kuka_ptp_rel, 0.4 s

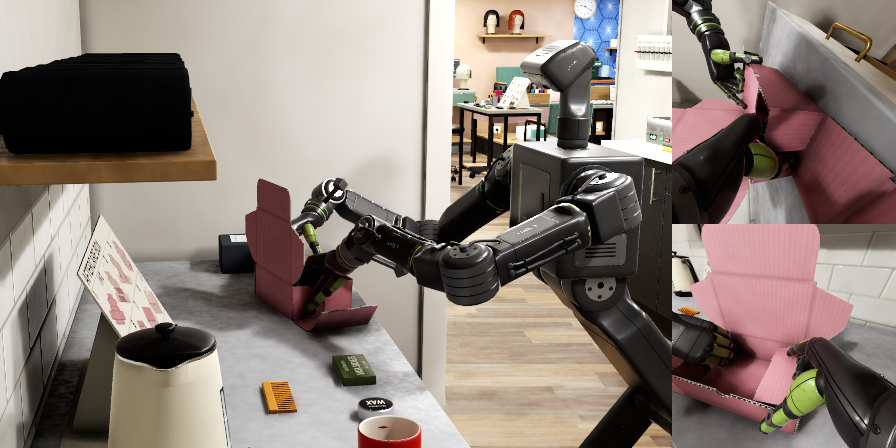R joints 33 37 -8 91 76 -73 7, 553 -234 70, -2 60 -80, 96 24 16, 73, tips 15 -13 123, 15 106 123, 6 43 74, -10 40 66, -22 39 60. L joints 71 19 -81 94 45 -51 -12, 554 -59 24, 58 8 -81, -14 99 -1, 0, tips 16 -43 124, 20 -56 126, 4 -52 124, -13 -47 121, -27 -49 109. Torso joints 395. Base. Camera 815 1769 576, -17 -97 -20, -99 17 0

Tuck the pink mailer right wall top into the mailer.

R: PTP_REL {A1 3.73, A2 1.53, A3 -5.99, A4 3.87, A5 -9.12, A6 -2.84, A7 3.97}
R: GRIP(71.8)
